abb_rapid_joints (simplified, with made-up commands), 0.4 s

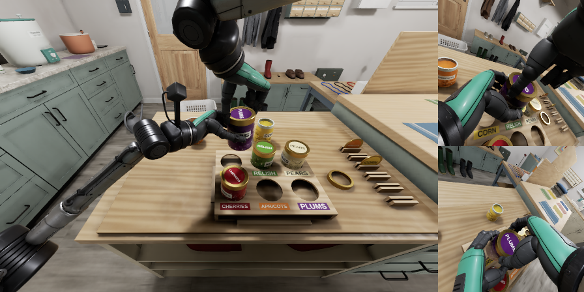R joints 146 14 -115 96 99 -99 123, 510 -54 247, 4 -2 -100, 58 -81 4, 66, tips 17 6 124, 24 87 125, 6 88 125, -10 43 56, -22 42 51. L joints 48 36 -40 124 44 -47 88, 506 -54 200, 1 -93 -37, -100 -1 -2, 65, tips 16 -9 124, 21 -89 125, 4 -90 125, -13 -88 122, -28 -85 109. Torso joints 182. Base. Head 0 30. Camera 180 0 433, 75 0 -67, 0 -100 0
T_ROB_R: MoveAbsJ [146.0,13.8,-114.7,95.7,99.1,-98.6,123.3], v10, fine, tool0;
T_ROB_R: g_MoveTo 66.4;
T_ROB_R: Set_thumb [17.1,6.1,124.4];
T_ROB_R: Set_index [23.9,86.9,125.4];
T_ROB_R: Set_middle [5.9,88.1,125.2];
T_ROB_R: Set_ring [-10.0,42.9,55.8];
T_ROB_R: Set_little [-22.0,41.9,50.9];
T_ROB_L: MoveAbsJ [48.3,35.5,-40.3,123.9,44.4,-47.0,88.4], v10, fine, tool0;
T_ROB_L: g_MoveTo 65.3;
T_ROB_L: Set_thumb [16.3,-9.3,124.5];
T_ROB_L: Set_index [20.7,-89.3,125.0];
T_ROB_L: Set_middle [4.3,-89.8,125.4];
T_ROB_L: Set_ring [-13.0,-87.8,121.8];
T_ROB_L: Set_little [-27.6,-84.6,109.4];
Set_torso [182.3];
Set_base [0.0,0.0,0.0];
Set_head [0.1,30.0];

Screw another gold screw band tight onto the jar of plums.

T_ROB_R: MoveAbsJ [146.5,15.9,-114.1,98.8,97.0,-96.6,120.4], v40, fine, tool0;
T_ROB_R: g_MoveTo 73.5;
T_ROB_R: Set_thumb [17.4,1.0,124.4];
T_ROB_R: Set_index [23.5,91.9,125.4];
T_ROB_R: Set_middle [6.0,93.0,125.2];
T_ROB_R: Set_ring [-10.1,43.2,55.7];
T_ROB_R: Set_little [-21.6,41.9,50.9];
T_ROB_L: MoveAbsJ [48.6,35.5,-40.3,123.9,44.6,-47.3,88.5], v10, fine, tool0;
T_ROB_L: g_MoveTo 50.6;
T_ROB_L: Set_thumb [17.3,-41.3,118.5];
T_ROB_L: Set_index [19.5,-71.4,124.2];
T_ROB_L: Set_middle [4.3,-79.9,124.5];
T_ROB_L: Set_ring [-13.5,-85.2,121.8];
T_ROB_L: Set_little [-27.5,-84.6,109.4];
